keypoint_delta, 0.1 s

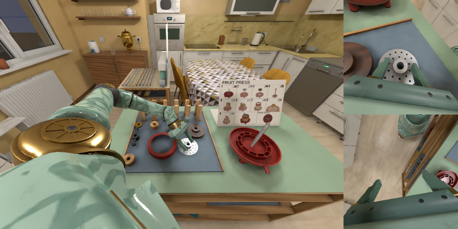R 413 184 -91, 0 100 0, -65 0 76, 110. L 90 534 380, 55 71 -43, -61 0 -79, 60. Base. Head 50 40. Camera 563, 0 64 77, 100 0 0

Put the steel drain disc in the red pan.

R500500500 L500499499525501534476500471 B500500500
